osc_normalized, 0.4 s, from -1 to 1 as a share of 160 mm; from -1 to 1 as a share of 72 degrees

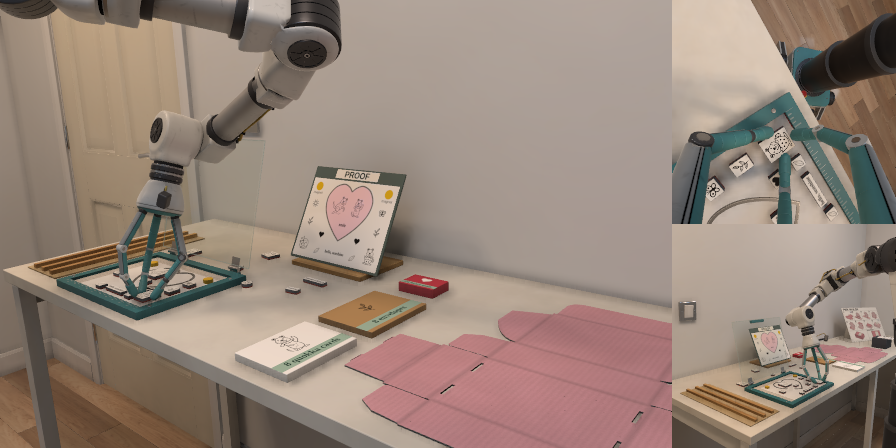R 218 -292 30, -20 28 -94, 43 88 17, 28, tips 0 -22 199, 13 8 198, -20 13 199. Base. Camera -887 -423 394, 95 -20 -23, -22 -98 -4

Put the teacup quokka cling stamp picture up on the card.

[-0.001, -0.001, -0.004, 0.000, 0.000, 0.000, 0.85, 0.000, -0.013, 0.004, 0.000, 0.000, 0.000, -0.020, 0.021, 0.009, 0.000, 0.000, 0.000]
